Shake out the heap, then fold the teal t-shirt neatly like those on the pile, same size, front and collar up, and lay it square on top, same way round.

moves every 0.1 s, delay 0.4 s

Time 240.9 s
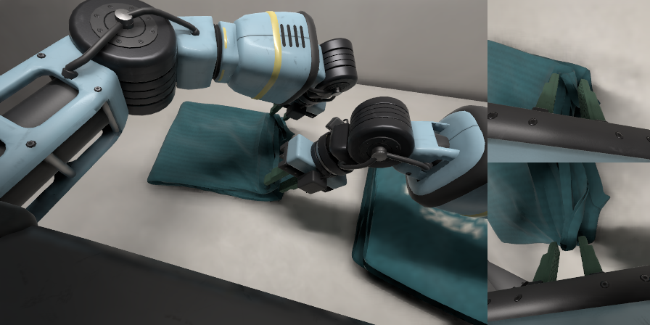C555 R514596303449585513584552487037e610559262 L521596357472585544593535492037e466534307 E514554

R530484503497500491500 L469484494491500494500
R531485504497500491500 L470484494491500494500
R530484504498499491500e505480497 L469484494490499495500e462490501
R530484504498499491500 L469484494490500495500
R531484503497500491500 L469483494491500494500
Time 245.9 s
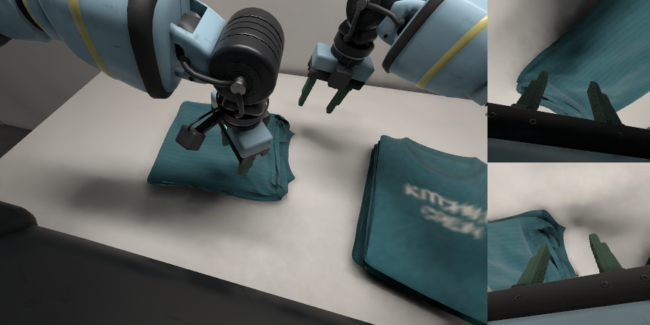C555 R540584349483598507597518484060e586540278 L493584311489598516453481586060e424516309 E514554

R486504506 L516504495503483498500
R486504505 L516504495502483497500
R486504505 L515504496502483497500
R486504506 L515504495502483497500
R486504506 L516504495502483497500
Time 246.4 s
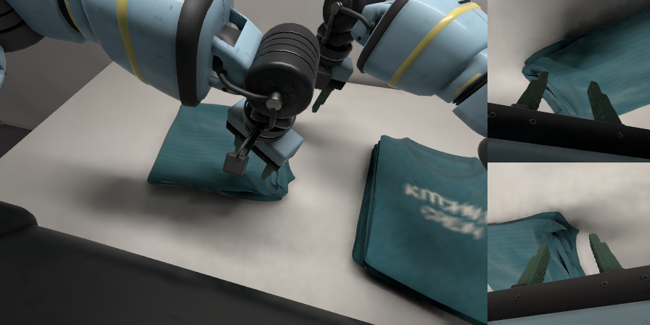C555 R532586353484598507597517484060e578541281 L503586308487598517425479563060e434515309 E514554

R486504506501500499500 L516504495503483498500
R487504505 L514504495503484498500e518499497
R492502503 L509503497501490498500e509498498
L503501499500497499500
hold
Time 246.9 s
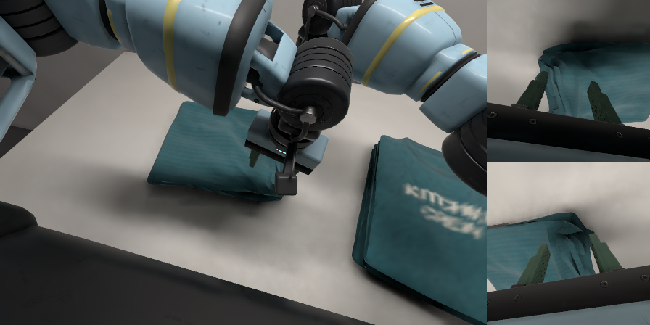C555 R524588356484598507597517484060e569541283 L511588305487598517408482535060e443516309 E514554

L500499500
hold
hold
hold
R501500501
hold
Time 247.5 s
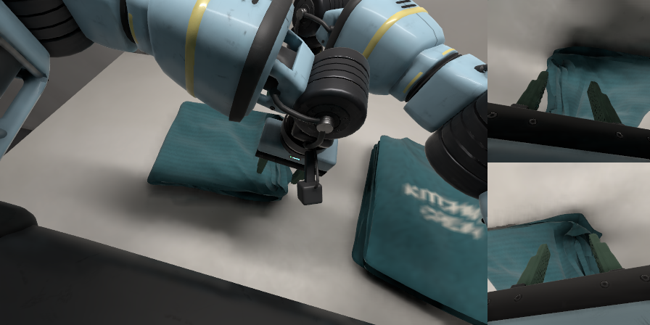C555 R521589357485599508597516485060e564541283 L514589304487598518404483524060e448516308 E514554

hold
hold
R503508499499499500490 L503509501498498500490
R507517499 L507517501496495500500
R509521499498498500500 L508521501494494500500
R508519500 L507520501495495500500
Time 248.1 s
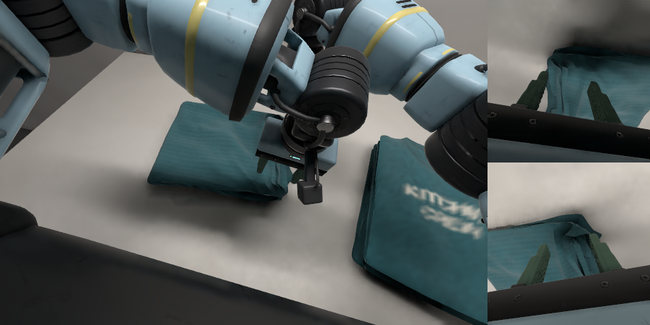C555 R521589357485599508597516485060e564541283 L514589304487598518404483524060e448516308 E514554

R504516499 L504516501497497500500
R501512499 L501512500
R500509500 L500510500
R499509500 L500509500
R499509500 L500509500
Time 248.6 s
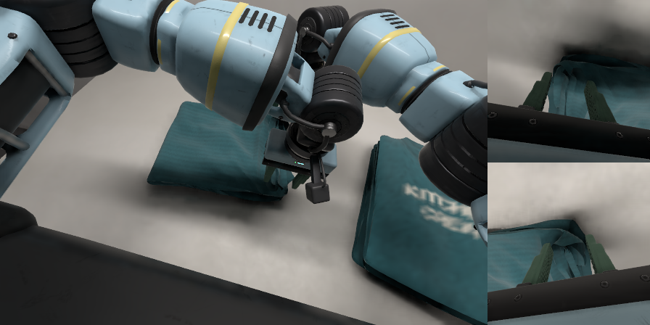C555 R525598356485599505598516487050e565545283 L518598305486599509403484517050e451523310 E514554

R499509500 L500509500
R500506500 L500506500
hold
hold
hold
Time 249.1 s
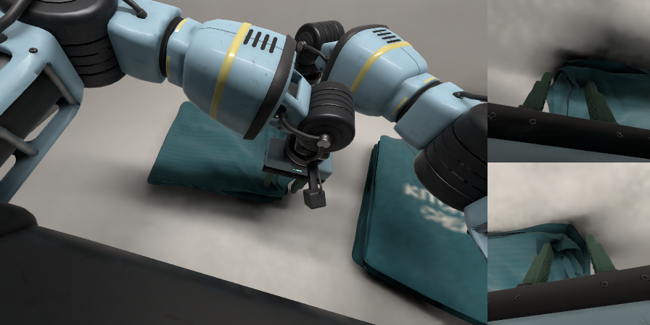C555 R525603356485599506598516487050e565548283 L518603305486599509403485517050e452526310 E514554

hold
R500502500 L499502500
R500506500 L499506500
R499509501 L499508500
R499508501 L500506500
L500505500
R500502500 L499505501
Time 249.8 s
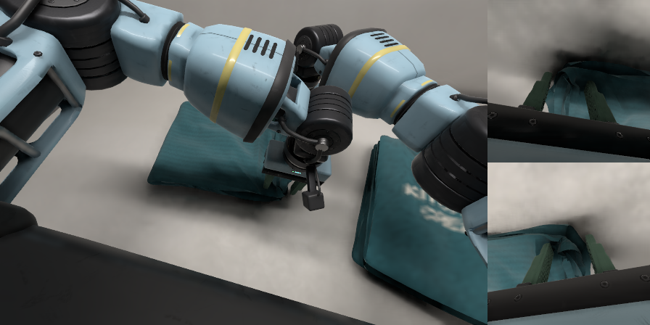C555 R525604356485599506598516487050e565549283 L518605305486599509403485517050e452527310 E514554

R500503500500500500493 L499504501500500501494
R499503500500500501500 L498504501500500502500
R498504500500500502490 L498504501500500503489
R498504500500500503500 L497504501500500503500
R499504501500500503494 L498504501500500503492
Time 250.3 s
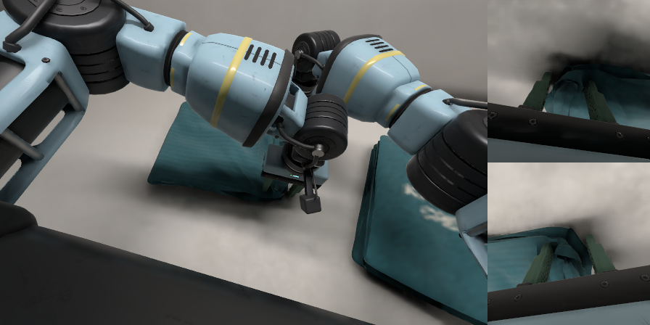C555 R524607357485599506598516487050e564550283 L517607305486599509403485517050e452529311 E514554

R498504501 L497504501501500503500
R498504501500500502492 L497504501501500503494
R498504500500499503500 L497504501500500503500
R500505500500500503493 L498504501500500503492
R499505500500500502500 L498505501500500503500
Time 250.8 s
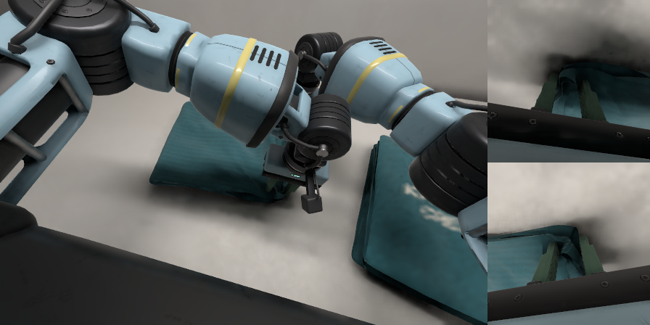C555 R524607357481598506597520487032e565551283 L517608305483598509403481517032e454529310 E514554

R499505500500500502492 L497504500500500503493
R499505501500500502500 L497504501500500503500
R499505501500500502493 L498504501501500503495
R499505500500500502500 L498505501501499503500
R499506500500500502495 L497504500500499503500
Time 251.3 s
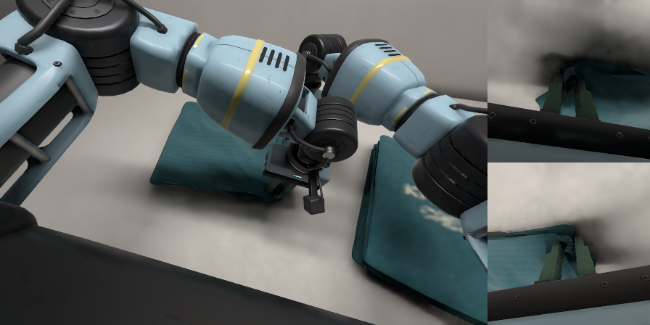C555 R523607357476597507596525487019e567552283 L516607306477597510404476517019e457529310 E514554

R498505500500500502495 L497504500500500503500
R498505500500500502500
R499505500 L498505501500500501500
L498504501
hold
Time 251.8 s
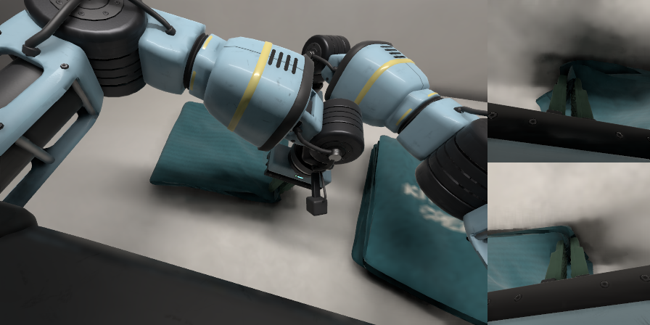C555 R522607357472596507595529487008e569553283 L516607306472596511406471516009e459528309 E514554

hold
R500504500
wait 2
R499504500 L498503501
R498499501 L497497501
R496493501 L495490501
R495486501 L495484502
R494481501 L495480502500500500495
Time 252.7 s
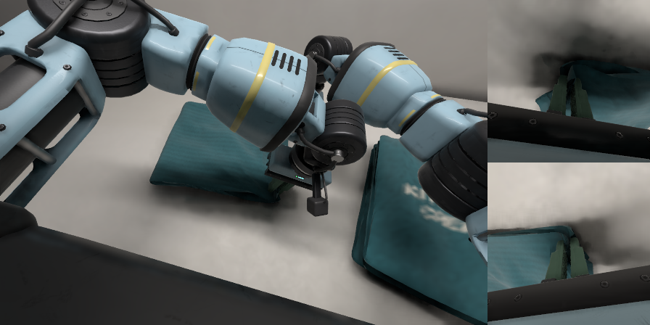C555 R522606357469595508594532488007e570553282 L515607306470595511406469516008e460528309 E514554

R494479501 L495479501
R495481502 L495481501
R497488501 L497488501
hold
hold
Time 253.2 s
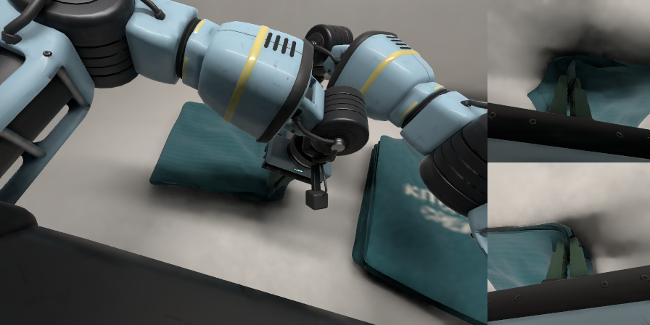C555 R521602357469595507594531487006e568550282 L513602306470595511406469516006e457525309 E514554

R501500501
hold
hold
hold
R501504499 L497508501498501496500
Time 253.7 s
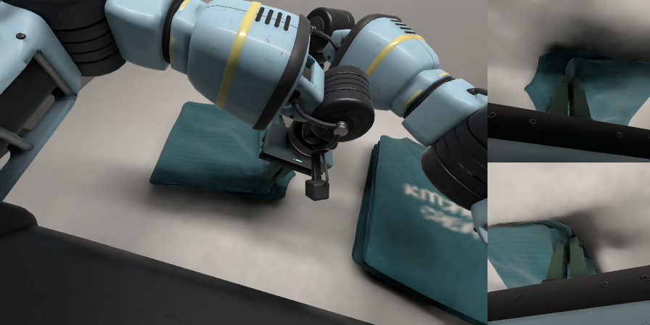C555 R519596357470595507594531488006e567547283 L512596306470595511406469516005e455522309 E514554

R502507499 L495516503496502492500
R503509499 L494516503496501491500
R503509499 L495512502497500493500
R503509499 L496510501498500494500
R502508499 L497510501499500494500
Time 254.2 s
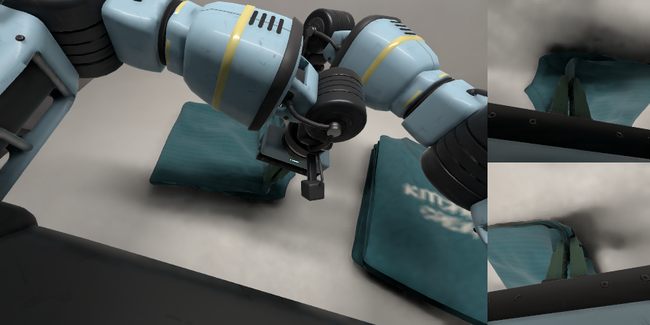C555 R519596358469595507594531488006e567548283 L511597306472596510406471517005e453522309 E514554

R501505499 L498507501499500495500
L499503501499500496514
L503501499499500497500
L506501499500500498524
L508501499500500498500
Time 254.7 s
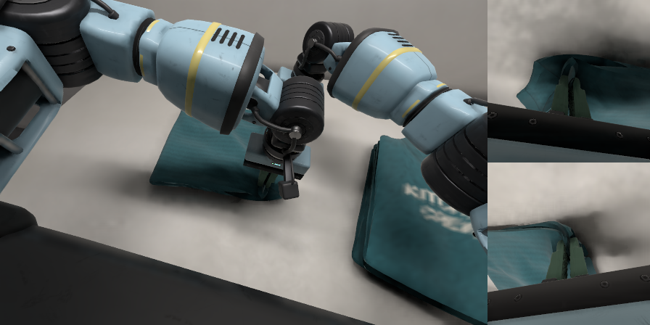C555 R521601357470595507594531488006e569550282 L509604308486599505403486519005e443527312 E514554

L508500498499500498514
L508500498
L507500498500500499500
L505499499500500499500
hold
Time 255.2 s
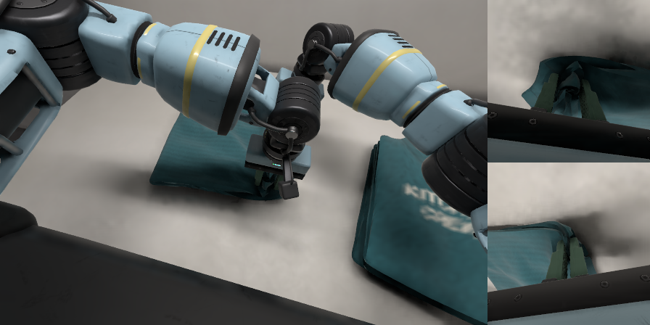C555 R521601357470595507594531488006e569550282 L511605307491600504402490519039e442529312 E514554

L500500500
hold
hold
hold
hold
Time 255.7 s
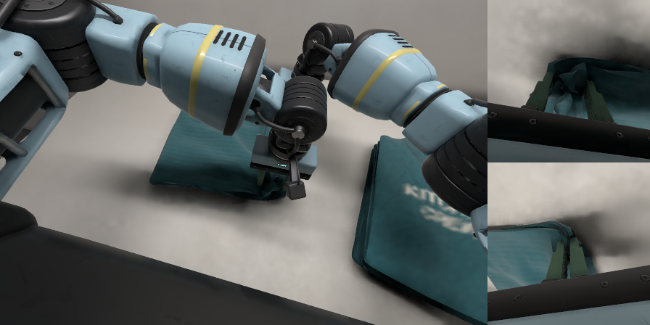C555 R521601357470595507594531488006e569550282 L514604307493600504402492519046e444529312 E514554

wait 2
L499503501
L497507502
L497509501
L499508501
L500507500
L500505500
L500504500500500499500
hold
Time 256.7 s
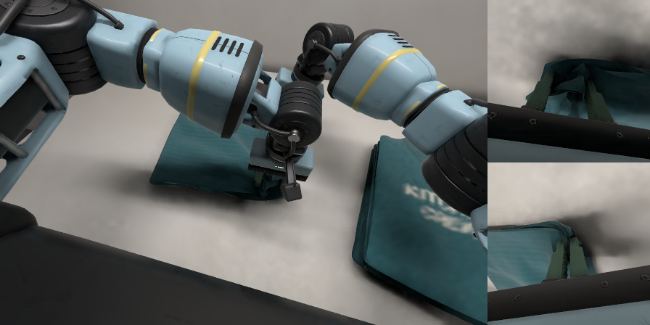C555 R521601357470595507594531488006e569550282 L513607307493600504402492519046e443530312 E514554

hold
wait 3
L500504500500501501500
L500505500500501502500
hold
L500504500500500500500
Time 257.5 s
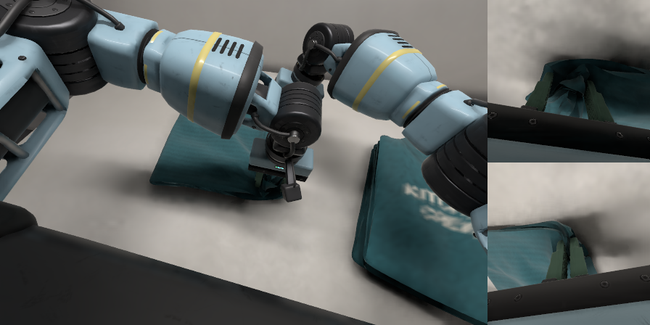C555 R521601357470595507594531488006e569550282 L513607307493600504402492519046e443531312 E514554

hold
hold
L500504500500500501500
L500505500500500503500
L500505500500500504500
hold
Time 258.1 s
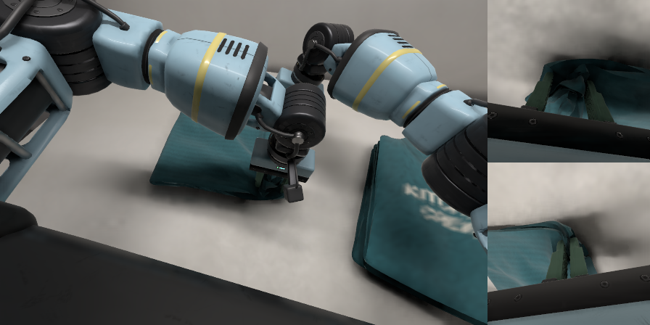C555 R521601357470595507594531488006e569550282 L513607307490599505403489520046e445530312 E514554

hold
hold
hold
L500504500500500500500
L499504500501500501494
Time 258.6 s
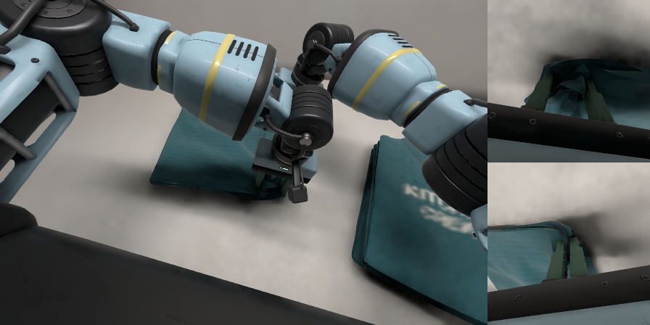C555 R521601357470595507594531488006e569550282 L513607307485599505403485519046e447530312 E514554

L498505500501500502500
L498504500500500502493
L498504500500500502500
L497504500500500502495
L497504500500500502500
L497505500500500503495
L496504500500500504500
